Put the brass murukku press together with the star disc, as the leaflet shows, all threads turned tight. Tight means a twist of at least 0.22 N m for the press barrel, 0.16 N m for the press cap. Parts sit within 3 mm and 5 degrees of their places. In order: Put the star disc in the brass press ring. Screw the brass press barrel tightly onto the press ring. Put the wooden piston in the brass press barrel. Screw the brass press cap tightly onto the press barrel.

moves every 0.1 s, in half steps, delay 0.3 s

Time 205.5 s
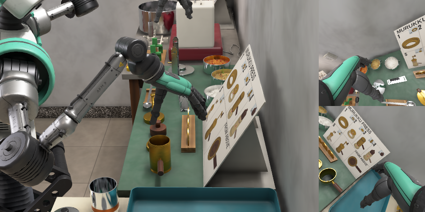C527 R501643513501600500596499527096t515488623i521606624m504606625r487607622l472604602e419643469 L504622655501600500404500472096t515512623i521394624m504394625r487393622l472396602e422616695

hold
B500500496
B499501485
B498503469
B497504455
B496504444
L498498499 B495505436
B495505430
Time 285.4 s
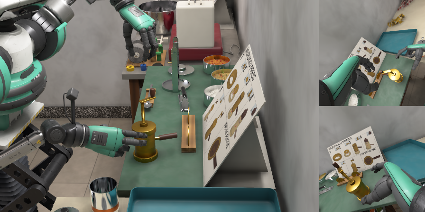C527 R468672541540550577589499455089t515495625i524598626m506599625r490540566l479539559e351670480 L478625577500600500422500562040t515480624i524425625m507425625r490460566l478461560e443584676

hold
hold
hold
hold
hold
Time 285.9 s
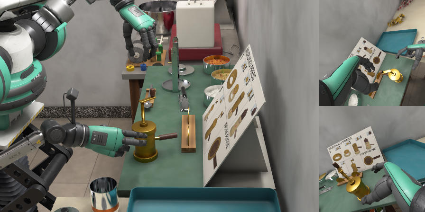C527 R468672541540550577589499455089t515495625i524598626m506599625r490540566l479539559e351670480 L478625577500600500422500562040t515480624i524425625m507425625r490460566l478461560e443584676

done
